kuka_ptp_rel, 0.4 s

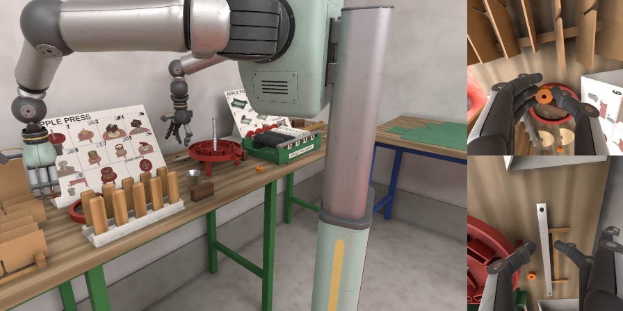R joints 86 37 -107 69 -70 4 143, 613 -317 93, 0 0 -100, 94 -34 0, 28, tips 0 -23 145, 23 95 136, 0 22 146, -23 102 129. L joints 94 26 -123 60 -64 18 -88, 656 288 113, 0 1 -100, 82 -57 -1, 19, tips 0 18 145, 23 -13 145, 0 -19 147, -23 -17 146. Torso joints 831. Base. Camera -154 772 499, 40 -85 -34, -90 -43 -1

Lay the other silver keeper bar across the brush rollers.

R: PTP_REL {A1 -0.49, A2 4.59, A3 -0.04, A4 1.82, A5 0.76, A6 -0.57, A7 -2.82}
R: GRIP(28.0)
L: PTP_REL {A1 0.03, A2 0.02, A3 0.02, A4 0.09, A5 -0.02, A6 -0.05, A7 0.05}
L: GRIP(3.8)
